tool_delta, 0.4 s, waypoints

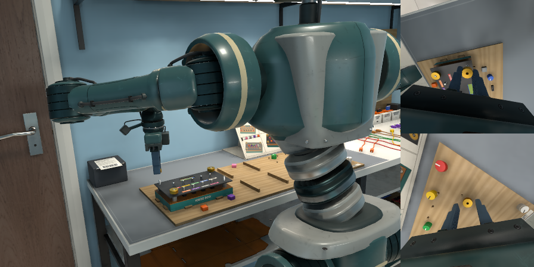R 429 396 1306, 0 100 1, 95 0 -31, 38. L -153 340 970, 0 100 0, -5 0 100, 23. Base. Camera 448, -1 24 97, 100 6 0

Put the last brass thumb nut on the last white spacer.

R500499499 L498500522500500500477 B500500500
